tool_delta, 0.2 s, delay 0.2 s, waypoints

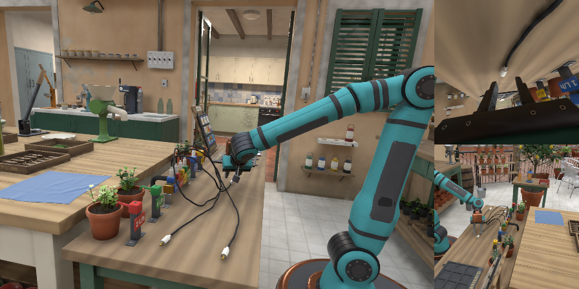R 83 340 1035, -10 71 70, -99 0 -14, 38. Camera 382, 1 20 98, 100 -6 0

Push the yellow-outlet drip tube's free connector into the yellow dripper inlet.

R517500518501500501500
